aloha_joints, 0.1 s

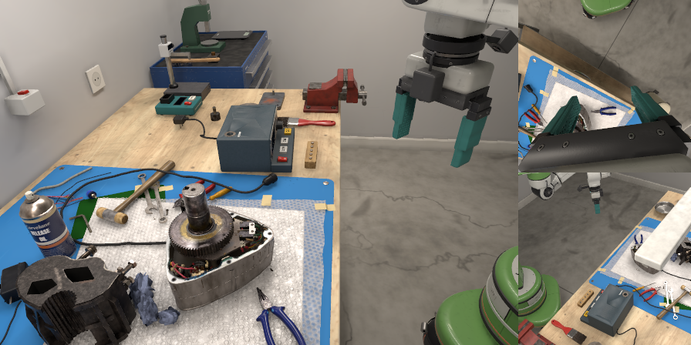R joints -32 103 76 117 -108 -96 -85, 638 -166 1210, 0 0 -100, 5 100 0, 91. Torso joints 495. Camera 1088 81 1487, -43 -70 -57, -82 56 -7
[-0.562, 1.801, 1.327, 2.049, -1.885, -1.676, -1.480, 0.97, 0.495]

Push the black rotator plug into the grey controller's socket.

[-0.449, 1.784, 1.350, 2.003, -1.827, -1.673, -1.347, 0.55, 0.495]
